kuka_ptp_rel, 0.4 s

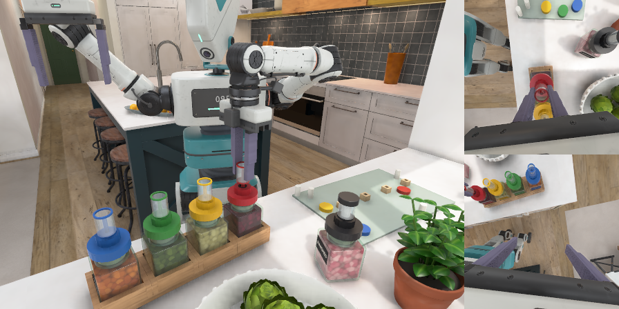R joints -5 136 35 80 -43 116 -162, 342 -376 408, 0 0 -100, 0 -100 0, 128. L joints 117 6 -99 70 -63 94 0, 482 -3 200, 0 0 -100, 89 45 0, 32. Torso joints 389. Base. Camera 1067 -139 500, -91 17 -39, 18 98 0

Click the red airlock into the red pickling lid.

L: PTP_REL {A1 -1.13, A2 0.40, A3 -0.58, A4 1.53, A5 -0.84, A6 -1.53, A7 0.71}
L: GRIP(23.1)
